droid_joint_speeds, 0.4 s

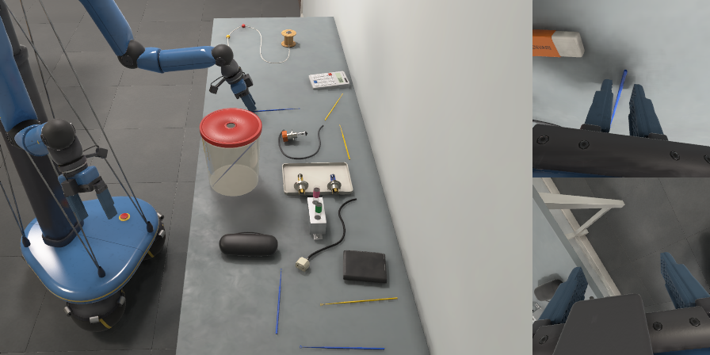R joints 30 0 124 0 -99 65, 439 -423 138, 37 -21 -91, -92 5 -38, 94. L joints 9 16 84 -5 -75 14, 614 321 30, 39 15 -91, -39 92 -2, 24. Torso joints 693. Base. Camera 1133 -1216 1096, -22 72 -66, 96 29 0

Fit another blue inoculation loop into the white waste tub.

[0.00, 0.00, 0.00, 0.00, 0.00, 0.00, 0.00, 0.01, 0.00, -0.10, 0.00, 0.10, 0.00, 0.75, 0.000, 0.000, 0.000, 0.000]
